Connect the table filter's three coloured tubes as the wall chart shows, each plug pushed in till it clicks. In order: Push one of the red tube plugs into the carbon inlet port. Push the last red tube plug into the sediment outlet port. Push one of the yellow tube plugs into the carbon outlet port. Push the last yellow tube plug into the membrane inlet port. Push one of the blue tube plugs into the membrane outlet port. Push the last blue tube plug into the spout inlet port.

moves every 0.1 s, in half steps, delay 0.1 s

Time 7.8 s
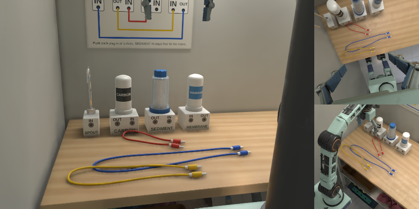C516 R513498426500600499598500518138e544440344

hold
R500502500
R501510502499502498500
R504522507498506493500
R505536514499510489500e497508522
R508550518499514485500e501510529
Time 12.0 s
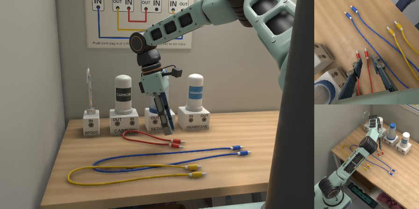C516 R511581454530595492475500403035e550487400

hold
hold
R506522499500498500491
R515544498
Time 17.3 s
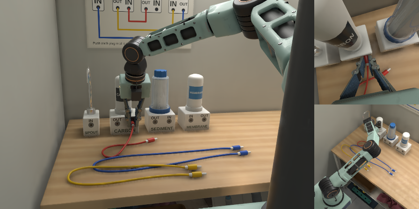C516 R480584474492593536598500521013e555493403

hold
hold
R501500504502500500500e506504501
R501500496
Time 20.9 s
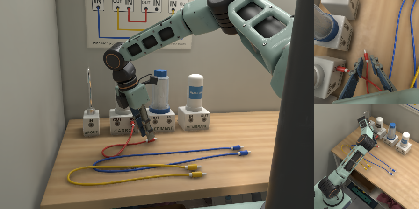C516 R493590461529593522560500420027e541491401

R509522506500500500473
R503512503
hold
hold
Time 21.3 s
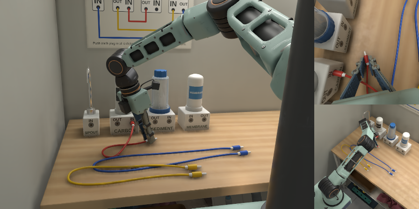C516 R494593461529593522560500420014e541493402

R500498500
R500478500500494500500
R502456500500484500500e521474491
R502450499500464500500e538464487
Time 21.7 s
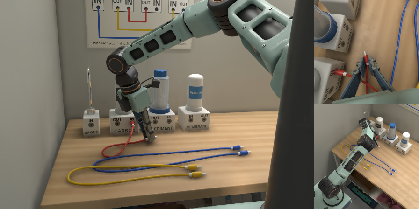C516 R494589462528593524564500423013e543489401

R505456497498444500500e553458484
R509458496498434500500e562454480
R514462493500432500500e572456476
R524476487500432500500e580466474
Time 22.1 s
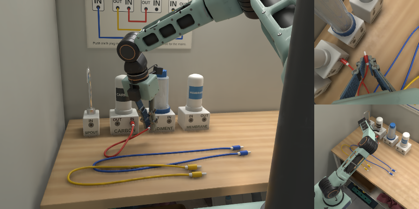C516 R496579461514593534592500461013e557480396

R530490487500432500500e586478478
R526508502498434500500e577502490
R516520520499438498500e559526504
R504528534500458500500
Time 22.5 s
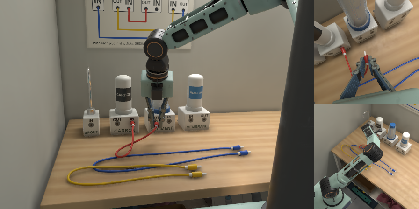C516 R501580461496593537599500510013e573479394

R497526538500480500500
R496516524
hold
hold
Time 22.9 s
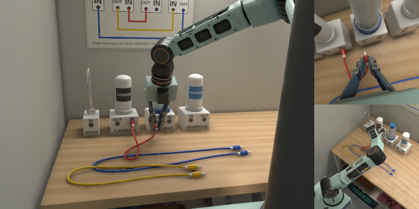C516 R501584466493593536598500519013e574484396

R500500500
hold
R500500500500498500500
hold
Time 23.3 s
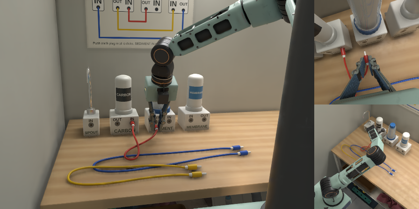C516 R501584466493593536598500519013e574484396

R500500500500500500500
R500500500
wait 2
R502500515
R506500534502498500500
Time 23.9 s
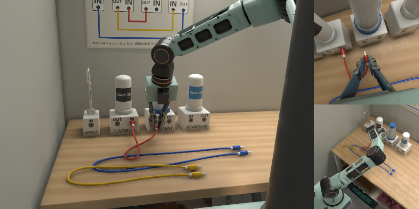C516 R501584468493593537598500519013e574484396

R505500538
R501500531
R498498526502498500500
R496498526e496518509
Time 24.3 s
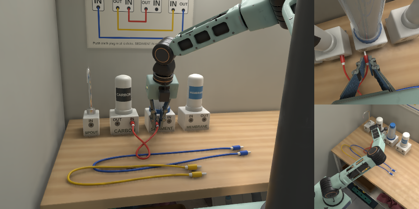C516 R502584475492593537598500521013e573488398

R496498526502500500500
R495498528
R496496526504500501500
R496496526506500501500
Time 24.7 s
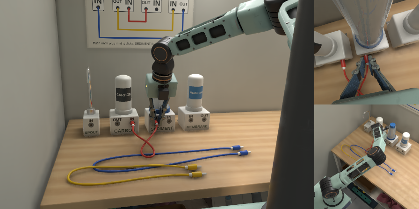C516 R501584478492593536598500521013e571491400

hold
R498496518
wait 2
R498498508504500501500
R500498498502500500500
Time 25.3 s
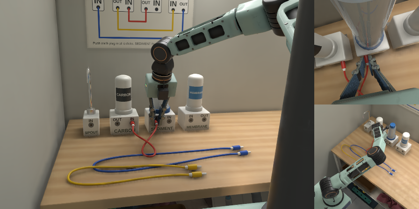C516 R501584479492593536598500521013e571491400

hold
R500500498
hold
hold
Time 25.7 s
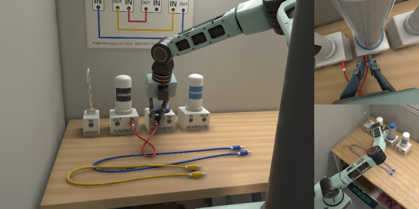C516 R501584478492593537598500521013e571490400

hold
R500498498500500500521
hold
hold
hold
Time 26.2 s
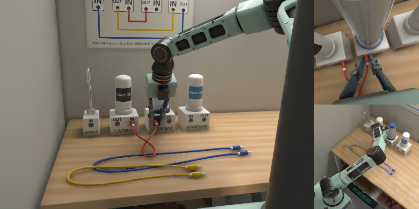C516 R501583478492592537598500521034e571490400

hold
hold
R501496496
R505474481500506500500
R510452461498516500500e510458478
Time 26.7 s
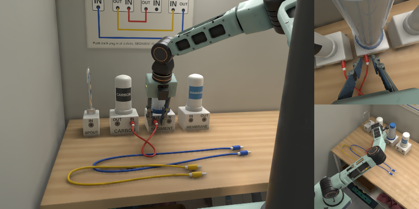C516 R501583477492593537598500520035e572487398

R516448434498540501500e500440467
R523462415496562501500e484432463
R526476403494572501500e476436463
R529490400494572501500e473448467
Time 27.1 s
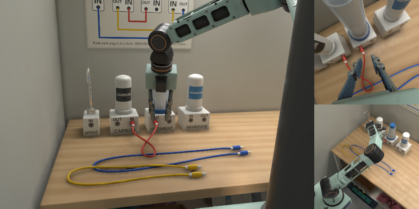C516 R505573462504593536599501486035e570474391

R530500396493574502500e475456469
R528502394493576502500e478462472
R530504396493576502500e482466473
R530506396495576505500e488470472
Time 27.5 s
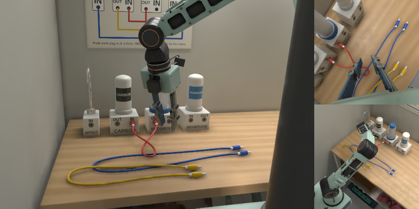C516 R511572440520595526576501436035e566464383

R531512398495574505500e494474474
R531522407495570505500e497480481
R529538433495560503500e499496498
R522544462497546503500e500510510
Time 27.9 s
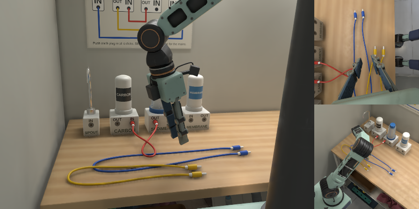C516 R518576419527596511533501406035e565460379

R513532482498526501500
hold
hold
hold
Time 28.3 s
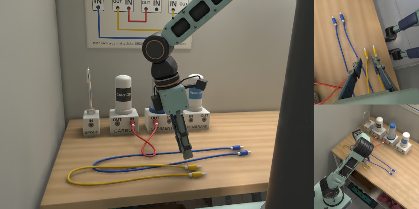C516 R521581415527596505517501401035e565461380

R507522504498500501492
R515544506497500503500
R517548506499498504500
R512536503
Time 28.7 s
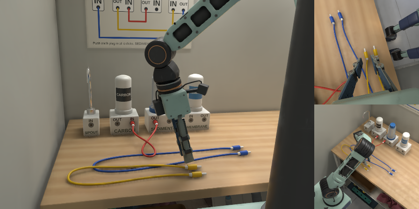C516 R523587416526597504517499401027e566464383

R510526500e507514512
R508520502500500500473
R506512501
hold
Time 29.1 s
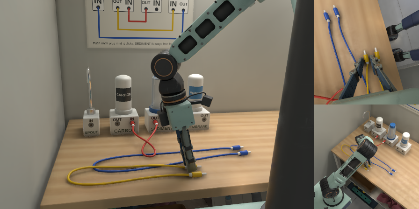C516 R525593417525597504518499402016e567467385

hold
R500496500
R498474501500496500500
R490450506500486500500
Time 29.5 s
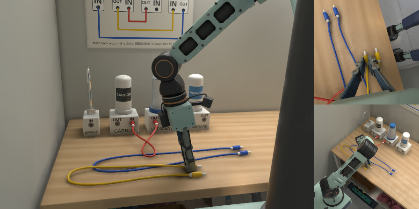C516 R525592417525597504518499402013e567465384

R467438519500466500500e498480481
R442440535500446498500e491494496
R423458547500436498500e477514517
R409478554500434498500e470528532
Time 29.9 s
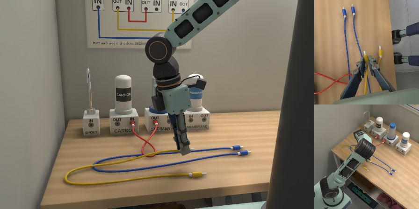C516 R516579422523597512547500412013e565464383

R404494557500432498500e466536539
R406500555502432500500e466540537
R406500555502432500500e469540534
R406500557502432500500e469544534
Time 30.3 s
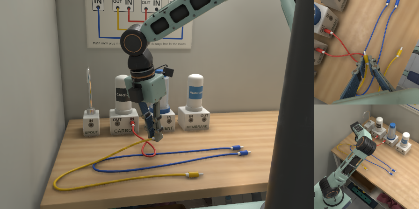C516 R495578435515597521584499446013e557473391

R407502560502432500500e470548532
R409506562502432500500e472552532
R420514567501436502500e473558533
R433522570503442503500e476560529
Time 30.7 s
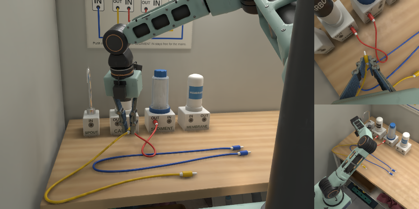C516 R475578448503597526600499494013e550485399

R458526564504460501500e480552522
R476524548502480500500
R489514526
R498506510
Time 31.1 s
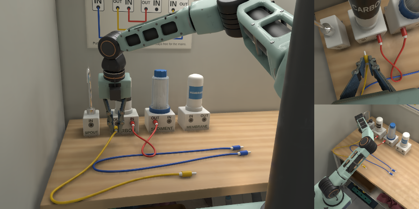C516 R466584460496597526598499520013e545494403

hold
hold
hold
R506500516
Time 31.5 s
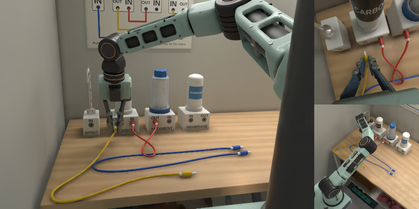C516 R466584460495596527598499520013e545494403

R510498533498498500500
R508500535498498501500
R499500529
R496500524
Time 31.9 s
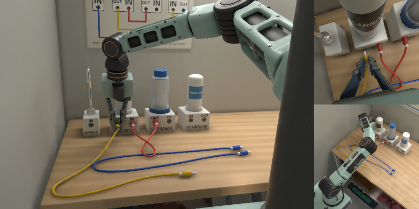C516 R468584466495597525598500520013e544497404

R496498526
R496498526504500499500
R495498530
R496498526
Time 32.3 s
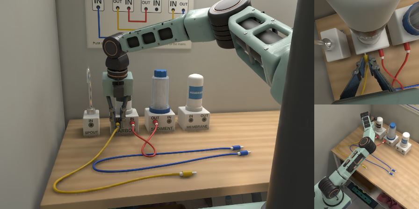C516 R467584471495597525598499521013e541499404

R496496526505500503500
hold
hold
R501498506504500501500e510500502
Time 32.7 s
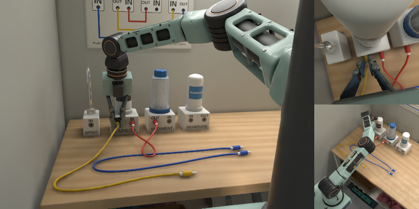C516 R467584472495597525598500521013e540500404

R502500499
R503500497502500500500
hold
R503498497
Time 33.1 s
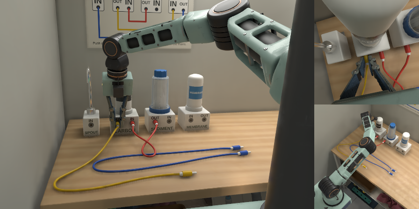C516 R467584472495596526598500521013e542499405

hold
hold
R503498497498502500521
hold
R500500498500500500500
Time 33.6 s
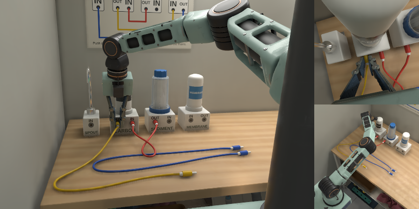C516 R467584471495597525598500520020e542499404

hold
hold
hold
R504486493500502500500
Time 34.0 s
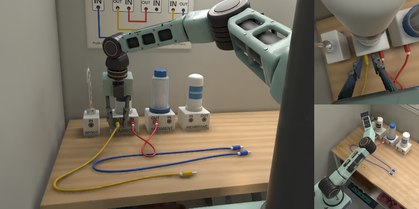C516 R467584471495597526598500520035e542499404

R509462482500506500500
R522446462500520498500
R540450438501540496500e527436476
R556466421499554496500e530434470
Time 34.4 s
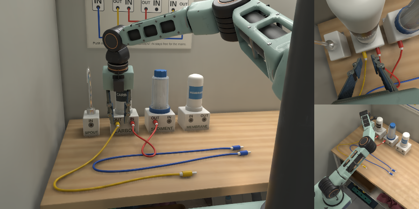C516 R470575465499596527600499509035e546489401

R567482413499562496500e528438470
R569494412497564495500
R570502410495564497500
R572504409495564497500
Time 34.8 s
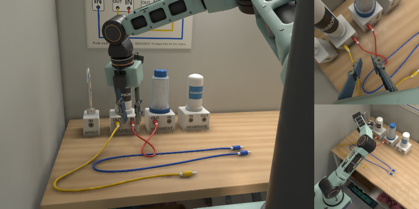C516 R485572446513596524593496464035e552475394

R572502409495564495500e522460470
R571502410495564495500e523466473
R571504410495566497500e526466469
R571510410494564499500e526468469
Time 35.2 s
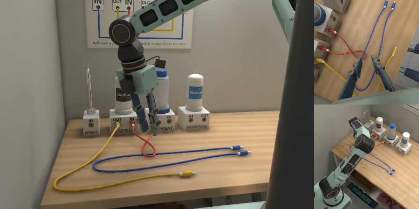C516 R500572427524596513566493425035e558466386

R571520412492564498500e528472472
R560532432492556498500e520486484
R542542457494542499500e514504501
R524536477496526499500
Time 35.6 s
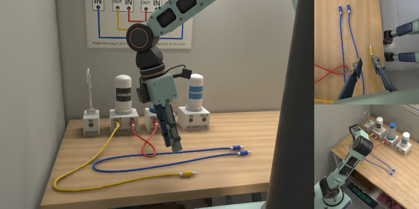C516 R514577410528596498528490405035e562462382

R510518492
R500502498498502500500
hold
R500500502
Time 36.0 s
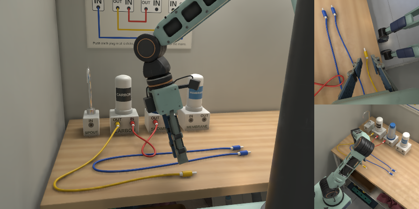C516 R516581408528596494521488403035e563463383

R504512501500500500492
R510534500500498502500
R515544499
R515538499500498502500e508518516
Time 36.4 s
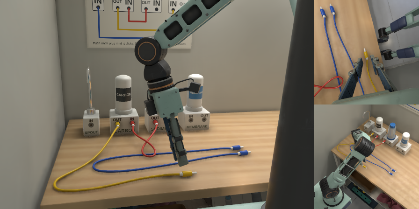C516 R517586408527596494521488403027e563465385

R510530500
R508524500
R504516499500500500473
hold
